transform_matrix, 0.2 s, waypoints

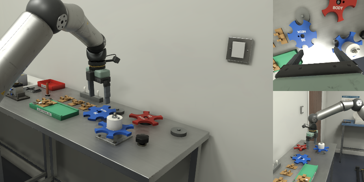R 632 133 118, 6 -3 -100, -22 -98 1, 108. Base. Camera -113 -629 465, 76 58 -29, 62 -79 4
matrix: 0.974 -0.217 0.058 0.632 -0.216 -0.976 -0.028 0.133 0.062 0.015 -0.998 0.118; gripper: 0.108
base: 0.000 0.000 0.000

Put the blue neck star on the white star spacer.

matrix: 0.971 -0.225 0.080 0.650 -0.223 -0.974 -0.033 0.176 0.085 0.015 -0.996 0.101
